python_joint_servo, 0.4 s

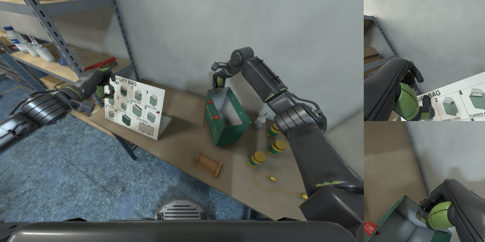R joints 74 25 -54 60 59 -77 8, 661 -192 1002, -13 -3 -99, 94 30 -13, 0, tips 16 40 124, 22 51 126, 3 49 124, -12 47 121, -27 49 109. L joints 28 76 -24 127 27 -32 62, 522 270 1127, 66 -26 -71, -71 11 -70, 17, tips 17 -25 106, 17 -69 108, 6 -44 74, -10 -40 66, -21 -39 60. Torso joints 447. Base. Head 0 50. Camera 101 1 1412, 64 0 -77, 0 -100 0
right.servo_j([1.296, 0.444, -0.948, 1.044, 1.026, -1.341, 0.144])
right.gripper.move(0.000)
right.move_thumb(0.016, 0.040, 0.124)
right.move_index(0.022, 0.051, 0.126)
right.move_middle(0.003, 0.049, 0.124)
right.move_ring(-0.012, 0.047, 0.121)
right.move_little(-0.027, 0.049, 0.109)
left.servo_j([0.481, 1.334, -0.421, 2.219, 0.474, -0.559, 1.074])
left.gripper.move(0.017)
left.move_thumb(0.017, -0.025, 0.106)
left.move_index(0.017, -0.069, 0.108)
left.move_middle(0.006, -0.044, 0.074)
left.move_ring(-0.010, -0.040, 0.066)
left.move_little(-0.021, -0.039, 0.060)
torso.move(0.447)
base.move(0.000, 0.000, 0.000)
head.move(-0.001, 0.871)

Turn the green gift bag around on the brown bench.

right.servo_j([1.319, 0.463, -0.993, 1.022, 0.922, -1.352, 0.422])
right.move_thumb(0.017, 0.071, 0.108)
right.move_index(0.019, 0.031, 0.116)
right.move_middle(0.004, 0.045, 0.122)
right.move_ring(-0.012, 0.044, 0.120)
left.servo_j([0.478, 1.333, -0.420, 2.219, 0.471, -0.558, 1.076])
left.move_thumb(0.017, -0.024, 0.106)
left.move_index(0.018, -0.069, 0.108)
left.move_middle(0.006, -0.044, 0.073)
head.move(0.000, 0.871)
